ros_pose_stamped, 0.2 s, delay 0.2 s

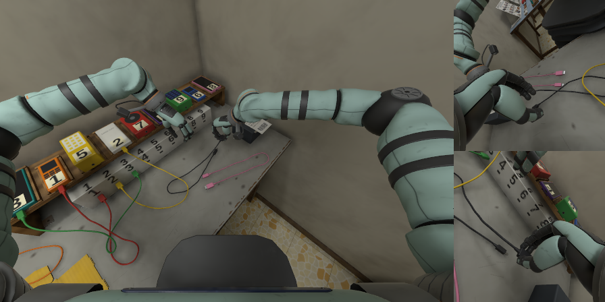R 512 21 91, 1 0 -100, 49 87 1, 12, tips 13 26 104, 20 50 106, 6 51 105. L 459 154 154, -1 0 -100, 32 95 0, 26, tips 12 -20 104, 20 -59 105, 5 -59 105. Base. Head 0 48. Camera 125 1 534, 59 0 -81, 0 -100 0
right_pose: {position: {x: 0.5122, y: 0.0213, z: 0.0913}, orientation: {x: 0.255, y: 0.967, z: 0.003, w: 0.003}}
right_gripper: {position: 0.0116}
right_thumb: {thumb_x: 0.0129, thumb_y: 0.0260, thumb_z: 0.1040}
right_index: {index_x: 0.0203, index_y: 0.0497, index_z: 0.1058}
right_middle: {middle_x: 0.0058, middle_y: 0.0507, middle_z: 0.1047}
left_pose: {position: {x: 0.4592, y: 0.1544, z: 0.1540}, orientation: {x: -0.160, y: -0.987, z: -0.001, w: 0.004}}
left_gripper: {position: 0.0259}
left_thumb: {thumb_x: 0.0124, thumb_y: -0.0202, thumb_z: 0.1040}
left_index: {index_x: 0.0196, index_y: -0.0587, index_z: 0.1051}
left_middle: {middle_x: 0.0052, middle_y: -0.0587, middle_z: 0.1050}
base: {forward: 0.0000, left: 0.0000, turn_left: 0.000}
head: {pan: -0.001, tilt: 0.839}

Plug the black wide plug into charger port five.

right_pose: {position: {x: 0.4994, y: -0.0584, z: 0.1345}, orientation: {x: 0.254, y: 0.967, z: 0.000, w: 0.000}}
right_gripper: {position: 0.0000}
right_thumb: {thumb_x: 0.0147, thumb_y: 0.0460, thumb_z: 0.0960}
right_index: {index_x: 0.0180, index_y: 0.0383, index_z: 0.1017}
right_middle: {middle_x: 0.0050, middle_y: 0.0415, middle_z: 0.1006}
left_pose: {position: {x: 0.4969, y: 0.0784, z: 0.1241}, orientation: {x: -0.234, y: -0.972, z: -0.001, w: 0.001}}
left_gripper: {position: 0.0261}
left_thumb: {thumb_x: 0.0122, thumb_y: -0.0200, thumb_z: 0.1040}
left_index: {index_x: 0.0195, index_y: -0.0587, index_z: 0.1051}
left_middle: {middle_x: 0.0052, middle_y: -0.0589, middle_z: 0.1051}
